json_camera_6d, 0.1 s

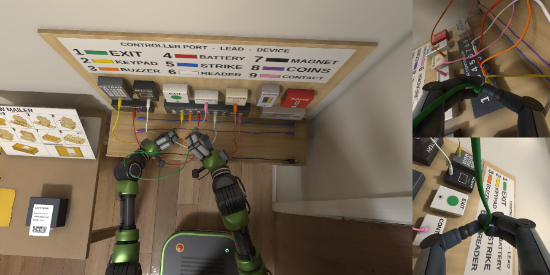R -44 -20 928, -59 -81 -1, -29 22 -93, 0, tips 0 -8 128, 12 3 129, -12 11 129. L -118 -24 1168, 80 -58 17, -33 -18 93, 0, tips 0 8 128, 12 -7 129, -12 -11 130. Base. Camera 1268, -2 -22 -98
{"right": {"position": [-0.044, -0.020, 0.928], "rotation": [-0.753, 0.547, 0.365, -0.289, 0.224, -0.931], "gripper": 0.000, "thumb": [0.000, -0.008, 0.128], "index": [0.012, 0.003, 0.129], "middle": [-0.012, 0.011, 0.129]}, "left": {"position": [-0.118, -0.024, 1.168], "rotation": [0.509, 0.794, 0.332, -0.328, -0.178, 0.928], "gripper": 0.000, "thumb": [0.000, 0.008, 0.128], "index": [0.012, -0.007, 0.129], "middle": [-0.012, -0.011, 0.130]}, "base": [0.000, 0.000, 0.000]}

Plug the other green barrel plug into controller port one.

{"right": {"position": [-0.081, -0.031, 0.981], "rotation": [-0.651, 0.652, 0.389, -0.362, 0.183, -0.914], "gripper": 0.000, "thumb": [0.000, 0.000, 0.124], "index": [0.012, 0.002, 0.128], "middle": [-0.012, -0.008, 0.114]}, "left": {"position": [-0.120, -0.051, 1.188], "rotation": [0.490, 0.795, 0.357, -0.360, -0.189, 0.914], "gripper": 0.000, "thumb": [0.000, -0.005, 0.119], "index": [0.012, 0.000, 0.124], "middle": [-0.012, 0.001, 0.123]}, "base": [0.000, 0.000, 0.000]}
